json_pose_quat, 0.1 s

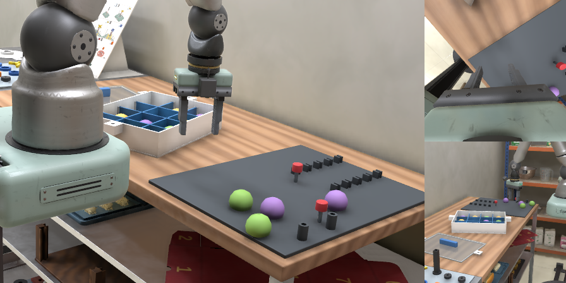R 383 39 116, 0 0 -100, 90 -44 0, 58. Base. Camera -456 -892 499, 65 69 -31, 74 -66 8
{"arm": {"position": [0.383, 0.039, 0.116], "rotation": [0.001, -0.848, -0.531, -0.003], "gripper": 0.058}, "base": [0.000, 0.000, 0.000]}

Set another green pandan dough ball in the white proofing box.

{"arm": {"position": [0.374, -0.016, 0.115], "rotation": [-0.001, -0.848, -0.530, -0.001]}}
